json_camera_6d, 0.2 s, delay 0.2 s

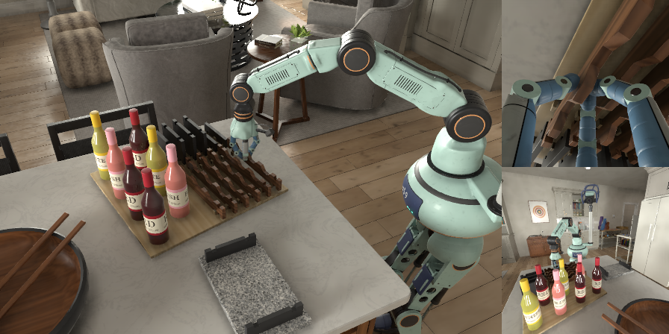R -20 -38 1561, 2 80 61, -81 37 -46, 5, tips 0 -15 145, 5 7 142, -5 7 143. Base. Camera 954, -2 -80 -60
{"arm": {"position": [-0.020, -0.038, 1.561], "rotation": [0.584, 0.483, -0.652, -0.811, 0.365, -0.456], "gripper": 0.005, "thumb": [0.000, -0.015, 0.145], "index": [0.005, 0.007, 0.142], "middle": [-0.005, 0.007, 0.143]}, "base": [0.000, 0.000, 0.000]}

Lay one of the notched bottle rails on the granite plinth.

{"arm": {"position": [-0.009, -0.067, 1.507], "rotation": [0.524, 0.506, -0.685, -0.851, 0.327, -0.410], "gripper": 0.025, "thumb": [0.000, 0.013, 0.126], "index": [-0.021, -0.012, 0.118], "middle": [0.021, -0.012, 0.117]}, "base": [0.000, 0.000, 0.000]}
